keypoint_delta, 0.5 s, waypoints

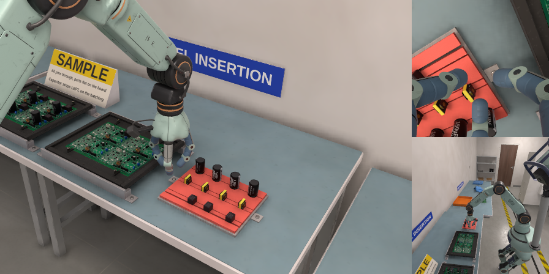R -59 611 833, 1 100 -1, 5 1 100, 30, tips 0 -23 147, 20 11 146, -20 11 147. Base. Camera 682, 2 54 84, 100 -4 0

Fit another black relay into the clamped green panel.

R548506432482501507519500498t500500500i500500501m500500500 B500500500
